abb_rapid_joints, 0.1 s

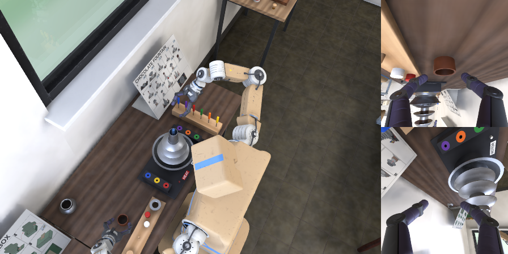R joints 132 73 -104 114 -66 30 -5, 400 -301 269, 32 55 -77, -86 50 0, 65, tips 0 -41 146, 0 40 147. L joints 98 73 -122 107 -29 23 -36, 377 282 51, 19 -68 -70, 97 26 0, 67, tips 0 42 146, 0 -42 147. Torso joints 435. Base. Camera -33 489 1647, 20 -46 -87, -87 -48 5
T_ROB_R: MoveAbsJ [132.2,73.3,-104.5,114.1,-65.5,29.9,-5.1], vmax, fine, tool0;
T_ROB_R: g_MoveTo 65.2;
T_ROB_R: Set_thumb [0.0,-41.3,146.0];
T_ROB_R: Set_index [0.0,40.5,146.5];
T_ROB_L: MoveAbsJ [97.8,72.6,-121.7,107.4,-28.9,23.3,-36.4], vmax, fine, tool0;
T_ROB_L: g_MoveTo 67.4;
T_ROB_L: Set_thumb [0.0,42.0,146.0];
T_ROB_L: Set_index [0.0,-42.0,146.8];
Set_torso [435.3];
Set_base [0.0,0.0,0.0];

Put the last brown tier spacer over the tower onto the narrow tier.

T_ROB_R: g_MoveTo 65.7;
T_ROB_R: Set_thumb [0.0,-41.5,146.1];
T_ROB_R: Set_index [0.0,40.9,146.5];
T_ROB_L: MoveAbsJ [94.6,70.1,-121.8,106.1,-25.7,21.9,-36.2], vmax, fine, tool0;
T_ROB_L: g_MoveTo 57.9;
T_ROB_L: Set_thumb [0.0,36.8,146.0];
T_ROB_L: Set_index [0.0,-36.9,146.8];
Set_base [0.2,0.1,0.0];
